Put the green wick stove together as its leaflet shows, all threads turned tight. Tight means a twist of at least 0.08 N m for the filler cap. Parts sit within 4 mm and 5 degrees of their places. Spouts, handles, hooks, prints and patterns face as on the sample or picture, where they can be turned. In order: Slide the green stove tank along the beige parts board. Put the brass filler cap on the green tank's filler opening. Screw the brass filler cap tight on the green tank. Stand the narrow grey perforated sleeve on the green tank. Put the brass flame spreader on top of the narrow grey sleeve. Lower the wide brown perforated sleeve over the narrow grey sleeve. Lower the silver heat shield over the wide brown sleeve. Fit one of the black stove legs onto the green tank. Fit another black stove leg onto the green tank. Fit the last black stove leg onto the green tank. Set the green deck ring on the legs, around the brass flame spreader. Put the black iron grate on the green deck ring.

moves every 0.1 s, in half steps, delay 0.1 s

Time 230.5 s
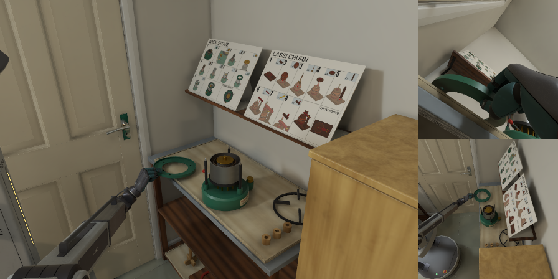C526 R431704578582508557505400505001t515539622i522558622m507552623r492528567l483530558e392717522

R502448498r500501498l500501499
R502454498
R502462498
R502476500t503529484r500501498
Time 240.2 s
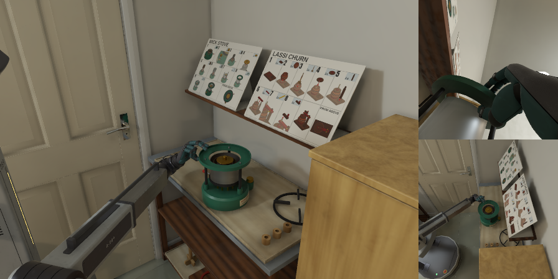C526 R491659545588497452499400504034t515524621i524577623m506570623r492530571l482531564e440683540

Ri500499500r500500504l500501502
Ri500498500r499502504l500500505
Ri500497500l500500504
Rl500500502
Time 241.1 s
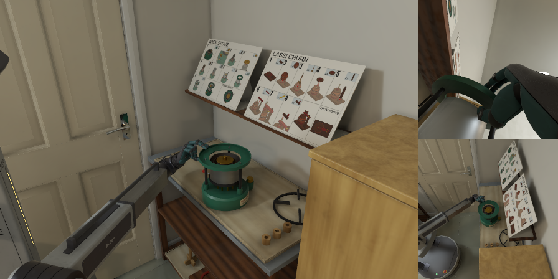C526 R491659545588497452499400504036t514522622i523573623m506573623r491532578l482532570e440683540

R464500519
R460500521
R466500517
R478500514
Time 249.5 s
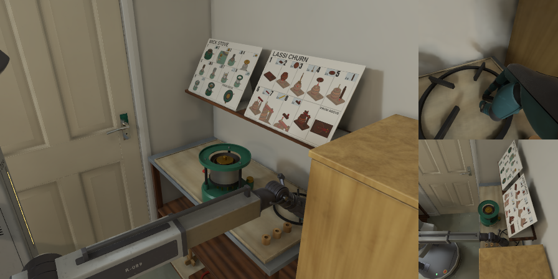C526 R586705500504583555598508481000t515535622i516562622m507536587r491531578l482533570e535662462

Rt499504500i499503501
Rt500504500i500499500
Rt500499500i501496499
Ri501495499
hold
Ri499504501
hold
Ri499503501
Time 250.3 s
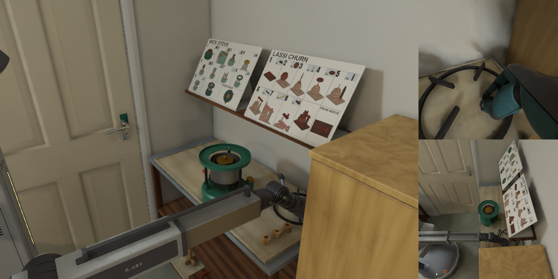C526 R586705500504583555598508481000t515537622i516559622m507536587r491531578l482533570e535662462

Ri500497500
Ri501496499
Ri501495499
hold
Ri499504501
Rt500505498i499504501
Rt501516495i501492498m500498496r500499496l501499497
Rt503522491i503483495l501499496
Rt503524489i503480493m500498496r500499496l502499496
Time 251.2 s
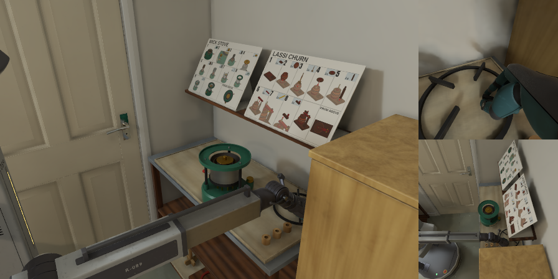C526 R586705500504583555598508481000t515539621i516560622m506536586r491531578l482532569e535662462

Rt503523489i503480493m500498496r500499496l502500496
Rt503525488i504479492m500498496r500499496l501500496
Rm500498496r500499496l501499496
Rm500498496r500499496l501499496
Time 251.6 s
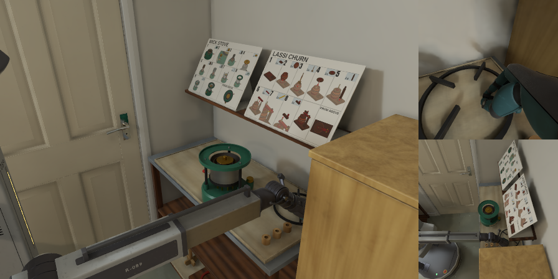C526 R586705500504583555598508481000t515541621i516558621m506536583r491530573l483532563e535662462

Rm500498496r500499496l501500496
hold
R502498498m500499496r500499496l500500498
R502486498
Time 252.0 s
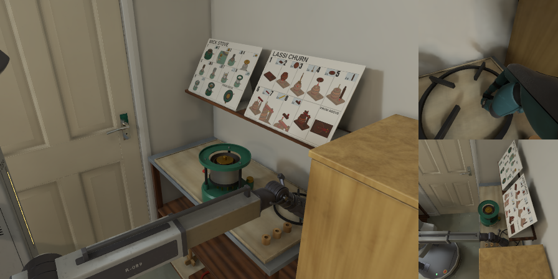C526 R586705500504583555598508481000t515541621i516558622m506535581r492529568l484531558e535662462

R502472498m501499496r500500496l500500499
R500460500t504526487i504477491m501499496
R500456498t504528484i505474489m501499496
R500462498t504530483i505472488m500499496r500501497
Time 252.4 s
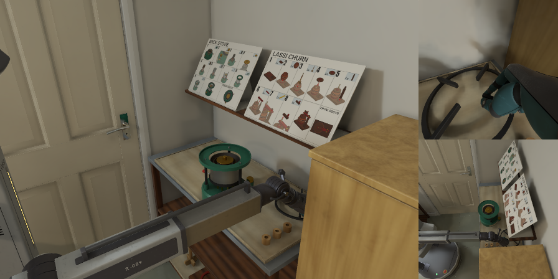C526 R586699501504583555598508481000t516542622i517559622m507534577r492528565l483531556e535658462

R500470498m500499496
R500482498m500499496
hold
Rm500499496
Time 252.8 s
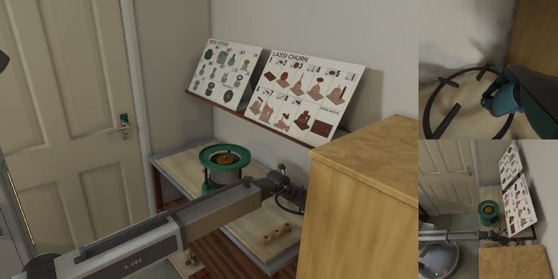C526 R586695500504584555598508481000t516542622i516559622m507534573r492529564l483531556e535653462

hold
R500496498502502500500
R494480498502504498500
R488462498502506498500
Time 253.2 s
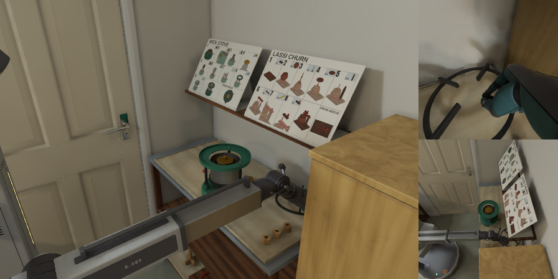C526 R586694500504583555598508480000t516542622i516559622m507533570r492529564l483531556e535653462

R480444498504508500500
R474432498504510500500
R470428499502512500500
R470426501502512500500
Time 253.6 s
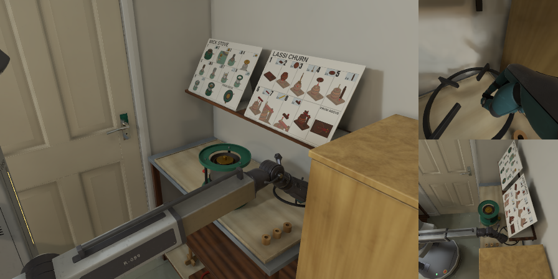C526 R581682500508583556596508474000t516542622i516559622m507533570r492529564l483531556e530644463

R470426501504512498500
R468428499504512498500
R464428501504510500500
R462430503504510500500
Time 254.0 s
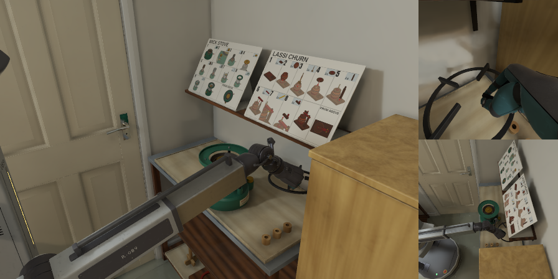C526 R575667501514582556593508465000t516542622i516559622m507533570r492529564l483531556e521631465

R460432505502510498500
R456436505502510498500
R450440507504510500500
R444448511504508500500
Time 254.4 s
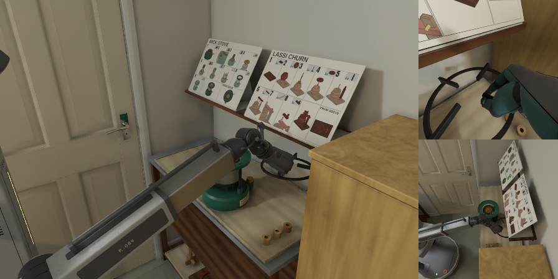C526 R567654502519581556591507459000t516542622i516559622m507533570r492529564l483531556e512619468

R440458515504506498500
R434468517504504498500
R430478519504502498500
R430486521
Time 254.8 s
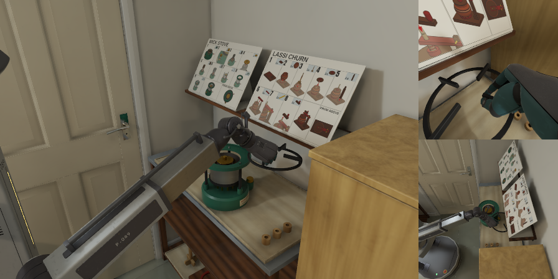C526 R552644506522579556589508454000t516542622i516559622m507533570r492529564l483531556e499613471

R430492523
R430496523504498498500
R428496525504496498500
R428496525504496498500
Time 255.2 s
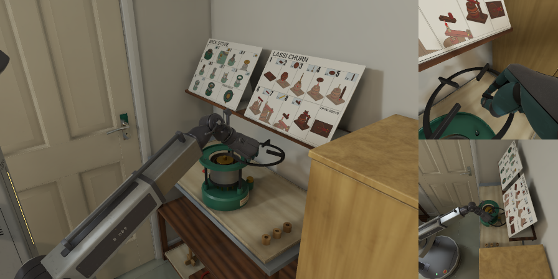C526 R536643512523578558589507455000t516542622i516559622m507533570r492529564l483531556e485612474

R430494525504494500500
R432492527504494500500
R432490527504494498500
R434490527506494498500
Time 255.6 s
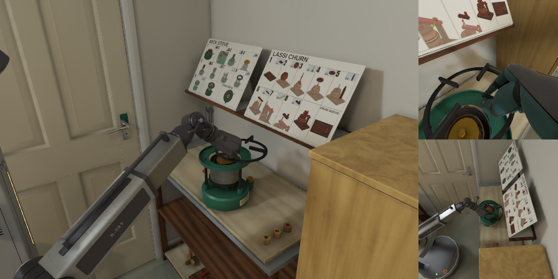C526 R520642518522577560590507458000t516542622i516559622m507533570r492529564l483531556e471612477

R438498525
R448508521504496498500
R468518513
R486522506
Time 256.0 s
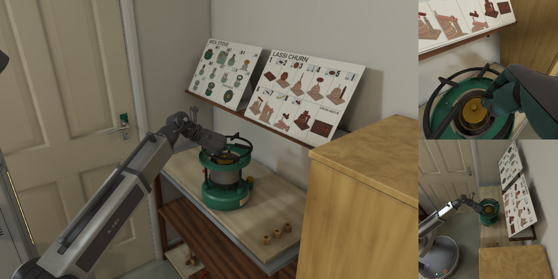C526 R507643523521575563592507461000t516542622i516559622m507533570r492529564l483531556e459613480

R496516502502498500500
hold
hold
hold
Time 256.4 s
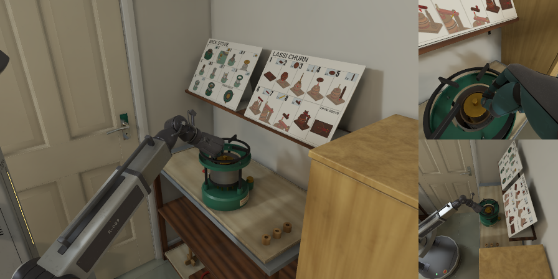C526 R506646524521575563592507462000t516542622i516559622m507533570r492529564l483531556e457617480

hold
hold
R504498496
hold
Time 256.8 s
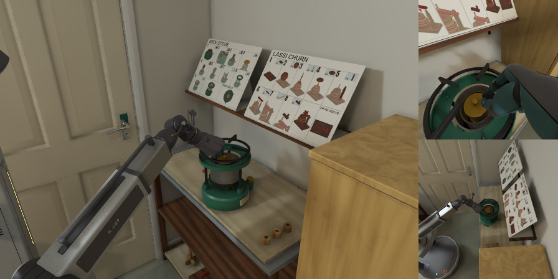C526 R506646524520575563592507462000t516542622i516559622m507533570r492529564l483531556e457617480

hold
hold
R502508498
R502518498
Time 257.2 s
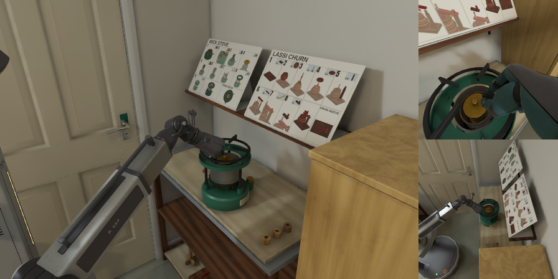C526 R506646524520575563592507462000t516542622i516559622m507533570r492529564l483531556e458617479

R502520498
R502516498500498500500
R502514496
R502514496
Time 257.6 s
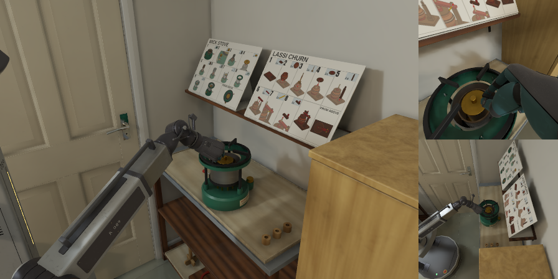C526 R506650524520575563592507463000t516542622i516559622m507533570r492529564l483531556e458620479

R502512498
R502510498
hold
hold
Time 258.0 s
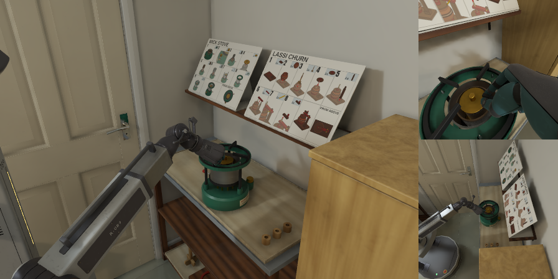C526 R506653524520575563593507463000t516542622i516559622m507533570r492529564l483531556e458623479

hold
R502500500t501516493i502486496r500500499
Rt501500500i500501500r500500501l500499500
Rt500499500r499500500l500500499
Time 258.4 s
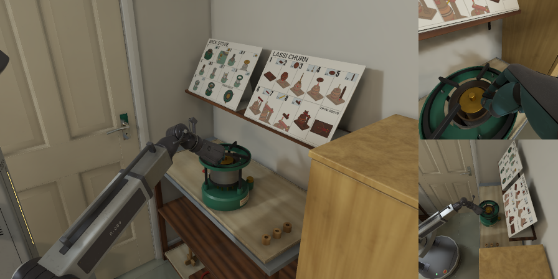C526 R506654524520575563592507463000t515542622i516559622m507533570r492529564l483531556e458623479

Rr500500499l500501500
R502498498500500502500t500500499i500501500r500500499l500501500
Rt500500499
R502500498t500495500i499504501m500500501r500500501l500500501
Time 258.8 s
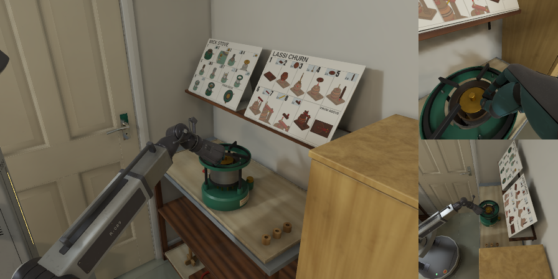C526 R506653524519575563592508463000t516540622i516562622m507533570r492529564l483531556e458623479

Rt500491500i499505501m500500503r500500505l500499506
Rm500502511r499501510l500499508
Rt500496500i500501500m500501507l500500506
Ri500498500m499502510r499502507l500501508
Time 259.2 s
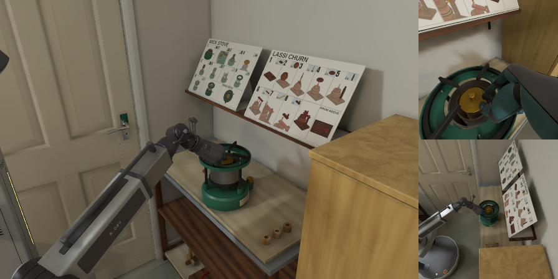C526 R506653524519575563592508463003t515532622i515566623m507533577r492529571l483530562e458623479

Rm499502507r500502506
Ri500498500m500502507l500501506
R502494500t500494500i500504500r500502506l500501503
R502476500t500491500i500508500m500501502l500501503
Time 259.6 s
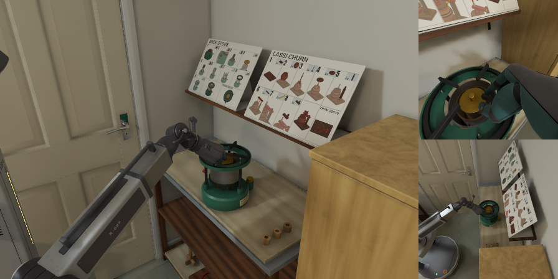C526 R506653524519575563592508463004t515531622i515564623m506536585r492531576l482531568e458623479

R504452500t500488500i500511500r500501502l500501502
R504432498t500488500i500512500r500500499
R502422498r500499498
R502424498
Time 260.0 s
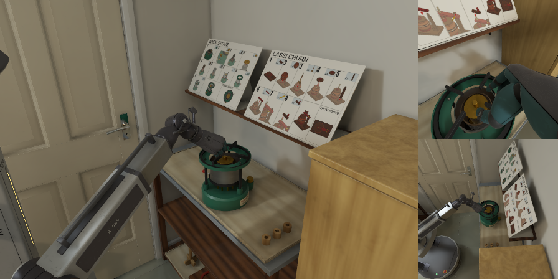C526 R506641524519575563592508463024t515518622i515577623m506536587r491532580l482532570e458615479

R502436500
R504454500
R502472498r500500499
R502488498
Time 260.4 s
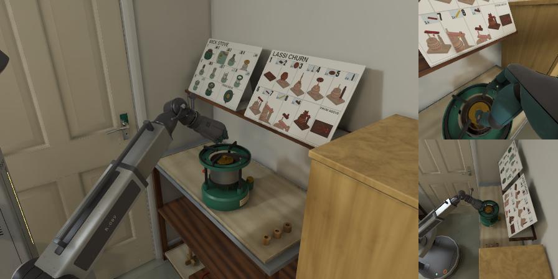C526 R506629524519575563592508463028t515515622i515580623m506536587r491531579l482532570e459603480

hold
hold
hold
hold
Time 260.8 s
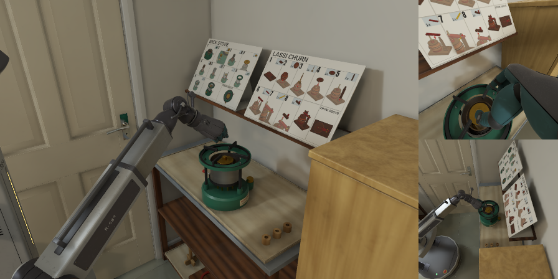C526 R506628524519575563592508463028t515515622i515580623m506536587r491532579l482532570e459601480

hold
hold
hold
hold
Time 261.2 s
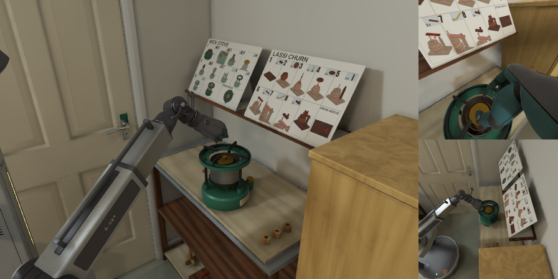C526 R506628524519575563592508463028t515515622i515580623m506536587r491532579l482532570e459601480

done
